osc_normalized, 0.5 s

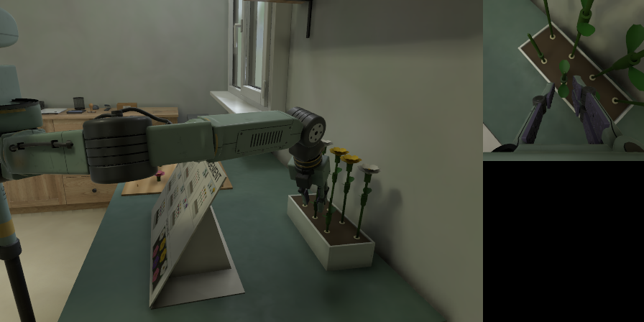R 909 -24 123, 34 36 -87, 72 -69 0, 31. Base. Camera 565 -708 465, 20 93 -31, 98 -21 2

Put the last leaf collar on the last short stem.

[-0.055, -0.061, 0.104, 0.000, 0.000, 0.000, 0.48, 0.000, 0.000, 0.000]
